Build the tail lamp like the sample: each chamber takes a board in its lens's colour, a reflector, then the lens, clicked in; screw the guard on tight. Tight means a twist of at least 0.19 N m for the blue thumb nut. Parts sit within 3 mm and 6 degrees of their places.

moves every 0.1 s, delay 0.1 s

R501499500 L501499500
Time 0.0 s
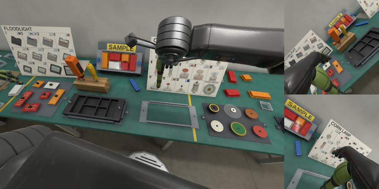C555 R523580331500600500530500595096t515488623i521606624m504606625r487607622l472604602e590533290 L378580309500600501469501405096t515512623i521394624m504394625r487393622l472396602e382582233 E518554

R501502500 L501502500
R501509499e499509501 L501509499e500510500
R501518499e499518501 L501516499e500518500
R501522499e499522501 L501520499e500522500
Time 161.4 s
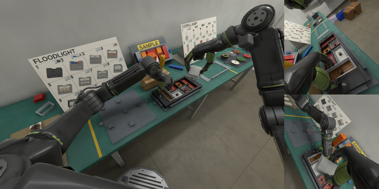C549 R562575353500600500413500549041t515518624i524573626m506575625r490543556l478542551e601570288 L534617363501600498417500445039t515480624i524426626m506426625r490457556l478458551e449590317 E512548

Lt500503500i500496500m500496500
Lt500506500i500493500m500493500r500500501l500500501
Lt500507500i500494500m500491501r500501502
Lt500505500r500502506l501502505
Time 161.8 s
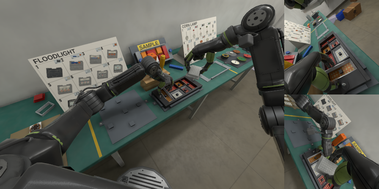C549 R562575353500600500413500549041t515518624i524573626m506575625r490543556l478542551e601570288 L534617363501600497417499445047t515484624i524422626m506423625r490457556l478458552e449590317 E512548

Lm500498500r500501504l500501504
L499497499t501501500m500501500l500501502
L499493499r500500502l500500502
L499488499m500501500
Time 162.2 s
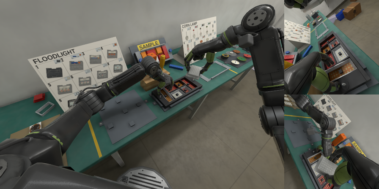C549 R561575353500600500413500549041t515518624i524573626m506575625r490543556l478542551e601570288 L534617363501600497417499445056t515489624i524418626m506417625r490459561l478460556e449590317 E512548

L499484500r500500502
L500483500r500500502l500500502
Rt499511498 L500489499t500499500r500500502
hold
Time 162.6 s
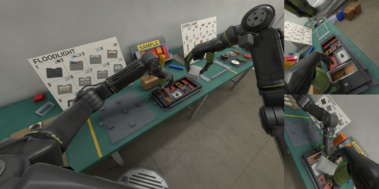C549 R561575353500600500413500549041t515518624i524573626m506575625r490543556l478542551e601570287 L534611363501600497417499445056t515489624i524418626m506418625r490459564l478460558e449587318 E512548

Lr500501501l501501501
Lr500501501
L499499500t500492500i500508500m500509500
L499499503t500488500i500512500m500512500
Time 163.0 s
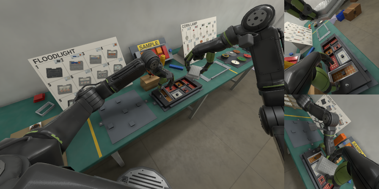C549 R562575353500600500413500549041t514518624i524573626m506575625r490543556l478542551e601570287 L534611363501600497417499445055t515488624i524418626m506418625r490460566l479461560e449587319 E512548

L498499506t500488500i500512500m500512500
Rt501512498 L498498509501500500500t500490500i500513500m500513500
L498499511t500490500i500506500m500506500
L498499512501500501500t500497500i500506500m500506500
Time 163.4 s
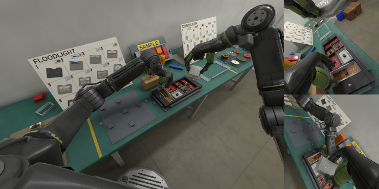C549 R562575353500600500413500549041t514518624i524573626m506575625r490543556l478542551e601570287 L533611366501600498417499444028t515475624i524432626m506433626r490460566l479461560e450586319 E512548

L498500512t500496500
L498502510502500500500t500499499i500503499m500503499
L498504506t500499500m500501500
L498505502t499498500
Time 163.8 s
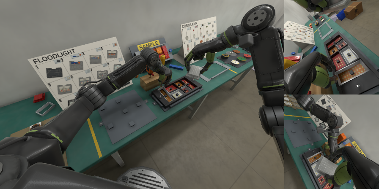C549 R561575353500600500413500549041t514518624i524573626m506575625r490543556l478542551e601570287 L533611371500600499417499445016t516469624i524439626m506439625r490460566l479461560e452585320 E512548

L499504500
hold
hold
hold
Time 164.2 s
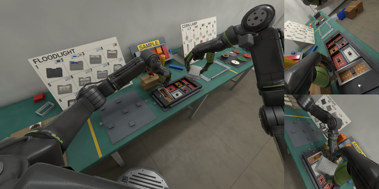C549 R561575353500600500413500549041t514518624i524573626m506575625r490543556l478542551e601570287 L532613372500600500417500444014t515467624i524439625m506439626r490460566l479461560e452585319 E512548

hold
L499501499
L499504499
L499505499
L499499499
Rt502512498i499496499
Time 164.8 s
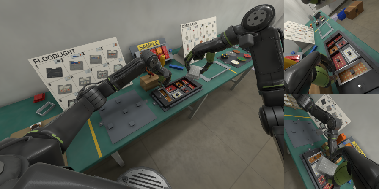C548 R562575353500600500413500549041t514518624i524573626m506575625r490543556l478542551e601570288 L533614372500600500417500444013t515467624i524439625m506439626r490460566l479461560e452586319 E512548

hold
hold
hold
Lt501500500
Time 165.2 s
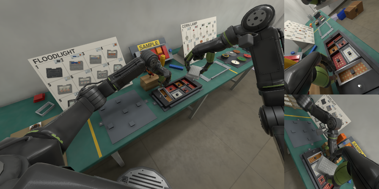C549 R561575353500600500413500549041t515518624i523573625m506575625r490543556l478542551e601570287 L533614372500600500417500444014t515467624i524439625m506439626r490460566l479461560e452586319 E512548

Lt501501500
L499500499
L500501499501500500500
L500501497
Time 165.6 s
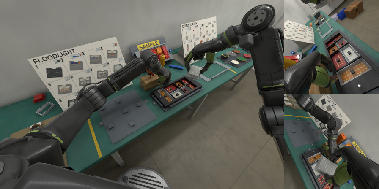C549 R561575353500600500413500549041t515518624i523573625m506575625r490543556l478542551e601570287 L532614372500600500417500444014t515468624i524439625m506439626r490460566l479461560e452586319 E512548

L501500496
Rt500511498 L500499497t500499500
hold
hold
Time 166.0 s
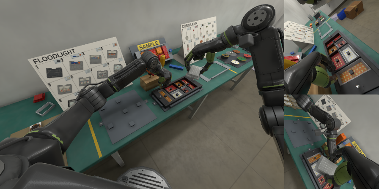C549 R561575353500600500413500549041t515518624i523573625m506575625r490543556l478542551e601570287 L533614371500600500417500444014t515468624i524439625m506439626r490460566l479461560e451586319 E512548

hold
L499500499
L500502499
L500504499
L499505499
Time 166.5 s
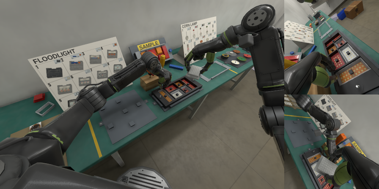C549 R562575353500600500413500549041t515518624i523573625m506575625r490543556l478542551e601570287 L533615371500600500417500444013t516467624i524439625m506439626r490460566l479461560e451587319 E512548

L499505499
L499503499
L499499499m500499500
hold
hold
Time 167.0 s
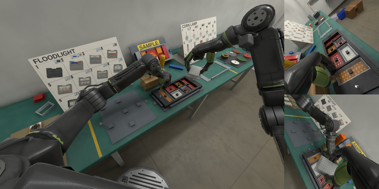C549 R562575353500600500413500549041t515518624i523573625m506575625r490543556l478542551e601570287 L533617371500600500417500445013t516467624i524439625m506439625r490460566l479461560e451588318 E512548

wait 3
L499492500
L499485500499500500500
Rt499512498m501492497 L500483499
L500487499
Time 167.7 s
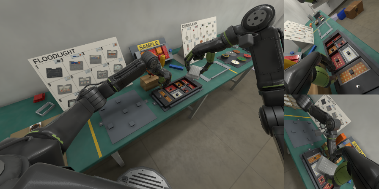C549 R561575353500600500413500549041t515518624i523573625m506575625r490543556l478542551e601570287 L533614371500600500417500444014t516467624i524439625m506438625r490460566l479461560e452586319 E512548

L499492499
hold
hold
Rt502511499
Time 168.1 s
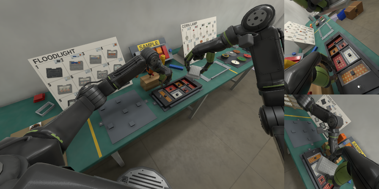C549 R561575353500600500413500549041t514518624i523573625m507576625r490543556l478542551e601570287 L533611371500600499417500444014t516467624i524439625m506438625r490460566l479461560e452585320 E512548

Li500499501
Lt499505501i500493502m500503498
Lt499518503i498482503m499514485
Lt499531502i495468501m499518468
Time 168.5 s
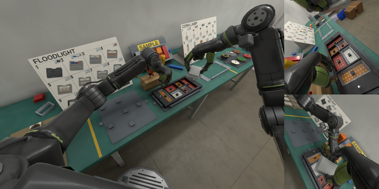C549 R561575353500600500413500549041t515518624i523573625m507575625r490543556l478542551e601570287 L533611371500600499417500444018t515470625i524434627m506441624r490460566l479461560e452585320 E512548

Lt500534499i495467498m500511459
Lt501525496i494478496m501502469
Lt500516496i495488496m501500484
Lt500508498m500501493
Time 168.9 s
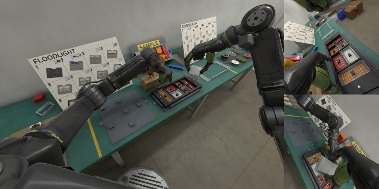C549 R562575353500600500413500549041t515518624i523573625m507575625r490543556l478542551e601570287 L533611371500600499417500444065t515507624i517399625m506455579r490460566l479461560e452585320 E512548

Li499497499
hold
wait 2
Le507508496
L500498499e513514493
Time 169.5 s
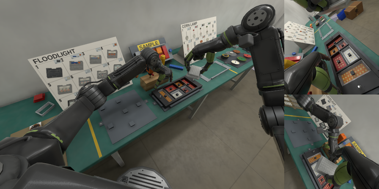C549 R562575353500600500413500549041t515518624i523573625m507575625r490543556l478542551e601570287 L533611371500600499417500444072t515512623i515394624m506457574r490460566l479461560e452585320 E512548

Le515515492
Le515514491
hold
L499499499
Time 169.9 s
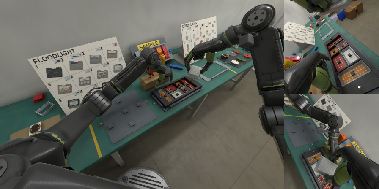C549 R562575353500600500413500549041t515518624i523573625m507575625r490543556l478542551e601570287 L533611371500600499417500444072t515512623i515394624m506457574r490460566l479461560e458591316 E512548

hold
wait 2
Rt502512498m499491497
L495498497t500495501i500505501
L485496490
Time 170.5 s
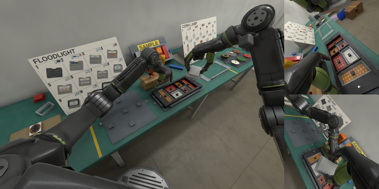C549 R561575353500600500413500549041t515518624i523573625m507575625r490543556l478542551e601570287 L533611371500600499417499444072t515512623i515394624m506457574r490460566l479461560e458591316 E512548

L474495482t500496501i500503501
L463496475
L455498471
L452499469e453514486
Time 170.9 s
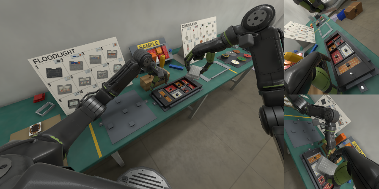C549 R561575353500600500413500549041t515518624i523573625m506575625r490543556l478542551e601570287 L523609364500600500417500444065t515507624i515399625m506457574r490460566l479461560e448596314 E512548

L452500468
L453499468
L453499468
L453499469
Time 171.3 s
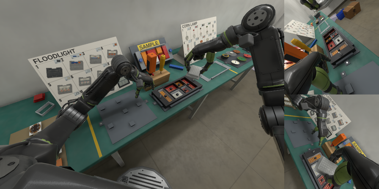C549 R562575353500600500413500549041t515518624i523573625m506575625r490543556l478542551e601570288 L503609351500600500417500444064t515507624i515399625m506457574r490460566l479461560e428602306 E512548

L453500468499500500500
L453500468
L453499469
L453499469
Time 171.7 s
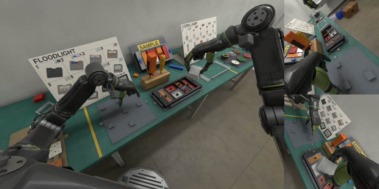C549 R562575353500600500413500549041t515518624i523573625m506575625r490543556l478542551e601570288 L483609338500600500417500444064t515507624i515399625m506457574r490460566l479461560e408602294 E512548

L454499469499500500500e455485455
L457499471e460482452
Rt500512498i500496500m500492498 L459499472e467484450
L461499473e481497449
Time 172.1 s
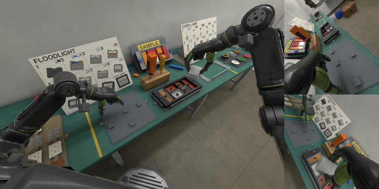C548 R562575353500600500413500549041t515518624i523573625m506575625r490543556l478542551e602570288 L464609325500600500417500444064t515507624i515399625m506457574r490460566l479461560e389596274 E512548

L461500473e494510449
L459499473e502516449
L456499471
L454499469499497500500
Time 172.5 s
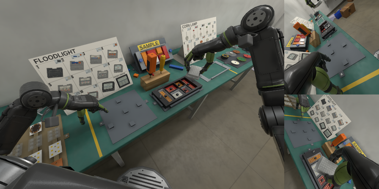C548 R562575354500600500413500549041t515518624i524573626m506576625r490543556l478542551e602570288 L447609313501600500417501445064t515507624i515399625m506457574r490460566l479461560e385599251 E512548

L452500468498494499500
L453500467497492499500e514504452
L453500467496492499500e509493451
L453499469496492499500e506485454
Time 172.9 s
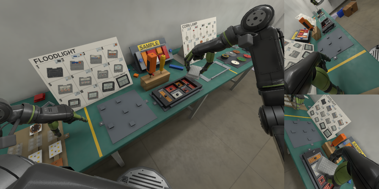C548 R562575354500600500413500549041t515518624i524573626m506576625r490543556l478542551e602570288 L427609300502600499421501439064t515507624i515399625m506457574r490460566l479461560e391605229 E512548

L452499471497491498500e508488462
L450500481497491498500e505492478
L448500496497492498500
L453500516498492499500
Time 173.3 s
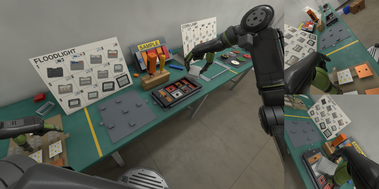C548 R562575354500600500413500549041t515518624i524573626m506576625r490543556l478542551e602570289 L406609289506600495429501429064t515507624i515399625m506457574r490460566l479461560e394600214 E512548

L461501534498492499500
L466500544498492498500
L469500547498491498500
L470500547498491498500
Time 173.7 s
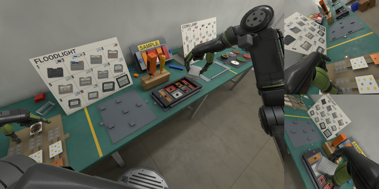C548 R562575354501600500413500549041t515518624i524573626m506576625r490543556l478542551e602570288 L388610301510599493437500422064t515507624i515399625m506457574r490460566l479461560e386596224 E512548

L470500547499491498500
L469500547499491498500
L470500547499491498500
L471503547499491498500
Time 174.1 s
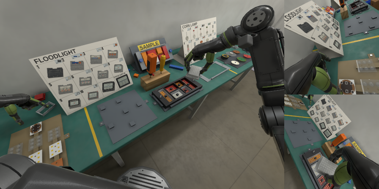C548 R562575354501600500413500549041t515518624i524573626m506576625r490543556l478542551e602570288 L376610321515598491448500415064t515507624i515399625m506457574r490460566l479461560e378588241 E512548

L471507546500491498500
L477512534500493499500
L487518517500495500500
L494516506
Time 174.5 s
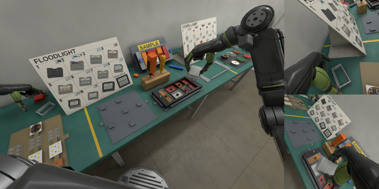C548 R562575354501600500413500549041t515518624i524573626m506576625r490543556l478542551e602570288 L364613339519598491457500410064t515507624i515399625m506457574r490460566l479461560e375576256 E512548

L498507501501498501500
hold
hold
L500499499
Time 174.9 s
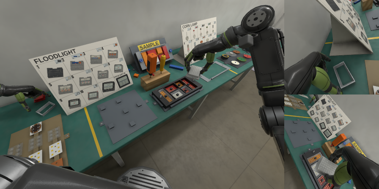C548 R562575353501600500413500549041t515518624i524573626m506576625r490543556l478542551e602570288 L363617341519598492460500408064t515507624i515399625m506457574r490460566l479461560e375577258 E512548

hold
L503501497
L511509492
L516517488500500499500
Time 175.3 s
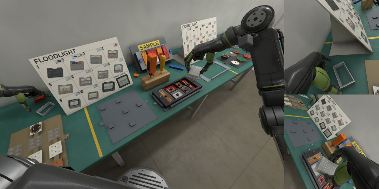C548 R562575353501600500413500549041t515518624i524573626m506576625r490543556l478542551e602570288 L363618341519598492460500408064t515507624i515399625m506457574r490460566l479461560e375577257 E512548

L513519490
L507515495
L503508498
hold
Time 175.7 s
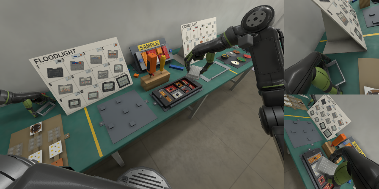C548 R562575354501600500413500549041t515518624i524573626m506576625r490543556l478542551e602570288 L368626338520598492460500408064t515507624i515399625m506457574r490460566l479461560e377583253 E512548

L501499499
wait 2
L501496499
L501495500500499501500
L501496500
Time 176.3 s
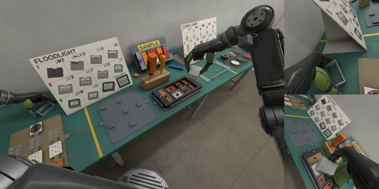C548 R562575354501600500413500549041t515518624i524573626m506576625r490543556l478542551e602570288 L368625338520598492460500408064t515507624i515399625m506457574r490460566l479461560e377584253 E512548

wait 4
L501498499
L502498498
hold
hold
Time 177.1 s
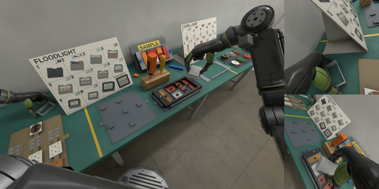C548 R562575354501600500413500549041t515518624i524573626m506576625r490543556l478542551e602570288 L368625338519598492461500408064t515507624i515399625m506457574r490460566l479461560e377583252 E512548

hold
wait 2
Le503508503
Lt500499500i500501500e506514505
R507499503 L501498500501501500500t500488500i500513500
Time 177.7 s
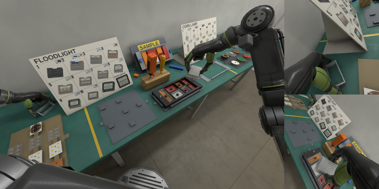C548 R562575354501600500413500549041t515518624i524573626m506576625r490543556l478542551e602570288 L368625338519598492461500408064t515507624i515399625m506457574r490460566l479461560e377585253 E512548

R517498509 Lt500488500
R529499516 L500498500t500499500i500502500
R538499521 Lt500496501i500504501m500500498r500500499l500500499
R538499521 Lt500491501i500509501m500500497r500500497l501500497
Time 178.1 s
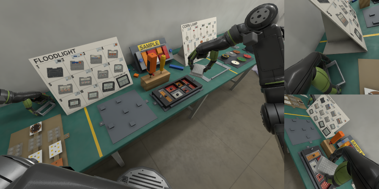C548 R569575358500600500413500549041t515518624i524573626m506576625r490543556l478542551e602567289 L368624338519598492460501408052t515500624i515408625m506457574r490460566l479461560e378587254 E512548

R532498518 Lt500486500i500513500m500500497
R520498511 Lm500500497r500500497l501500497
R509499504 Lm500500497r500500497l501500497
L500492498m500500497
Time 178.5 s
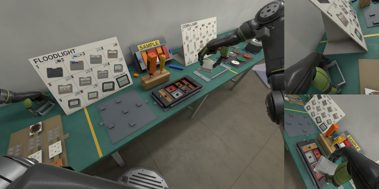C548 R582575366500600500413500549041t515518624i524573626m506576625r490543556l478542551e600559291 L368624338519598492460501408050t515498625i515410625m506457571r490460563l479461557e378587254 E512548

L501482498m501500497r500500497l500500498
L507471494500501500500m501500497l500500498
L516464487499503500500m500500497r500499497
L526470477499504500500
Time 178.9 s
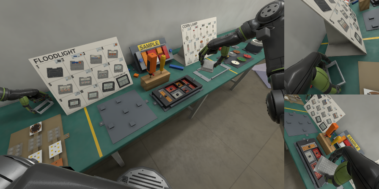C548 R583575366501600500413501549041t515518624i524573626m506576625r490543556l478542551e600558291 L369618337519598492460501409050t515498625i515409625m507457567r491460559l479461554e378585253 E512548

L535483469500504500500m500499498l500499499e505513474
L540492464500504500500e509518469
L543496463499505499500m500499498r499499499e511519470
L545499468499505499500e512517475
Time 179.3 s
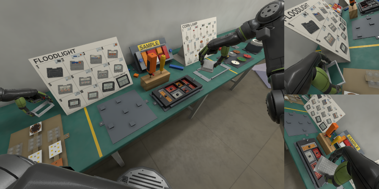C548 R582575366501600500413501549041t515518624i524573626m506576625r490543556l478542551e600558291 L383609325518598491454500411050t515498625i515409625m507456564r491459557l479460552e380590243 E512548

L549499475499505499500r499499499l500499499
L552499487499505499500
L553499501499505499500
L553499511499505499500r500499499l500499499e498501518
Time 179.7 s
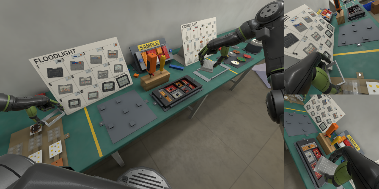C548 R582575366501600500413501549041t515518624i524573626m506576625r490543556l478542551e600558292 L403609316517598489448499414051t515498624i515409625m506455563r490458556l478459551e384596235 E512548

L552499518500505499500
L551499521500505499500
L551499521500505499500
L552498520500504499500
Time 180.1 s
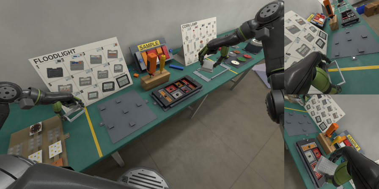C548 R582575366501600500413501549041t515518624i524573626m506576625r490543556l478542551e599558291 L425610322517598486442498419051t515498624i515409625m506455563r490457556l478458550e381594245 E512548

L549498519501504499500
L545499518501504499500
L537499515501503499500
L530498512501502499500e503484531
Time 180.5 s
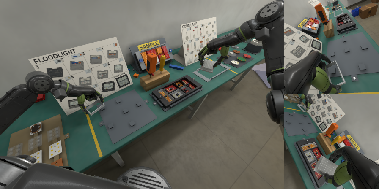C548 R582575366501600500413501549041t515518624i524573626m506576625r490543556l478542551e599559291 L446610331516597484436498423051t515498624i515409625m506455563r490457556l478458550e377582262 E512548

L530499512500502499500e511504531
L537499516500503499500e526528538
L547499520501504500500
L552498521501505500500
